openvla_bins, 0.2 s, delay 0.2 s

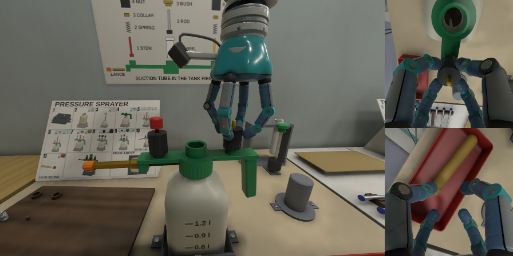R 332 169 164, -46 84 30, 10 -29 95, 43, tips 0 -29 123, 28 0 123, 0 28 123, -28 0 123. L 68 1 222, 0 96 29, -83 -17 54, 29, tips 0 21 123, 21 0 123, 0 -21 123, -21 0 123. Base. Head 2 17. Camera 319, 0 -96 -30

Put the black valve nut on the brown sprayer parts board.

128 128 128 128 128 128 88 128 128 128 128 128 128 128 128 128 128 128 128 128 128 128 127 204 152 75 128 128 128 128 128 128 128 128 128 128 128 128 128 128 128 128 128
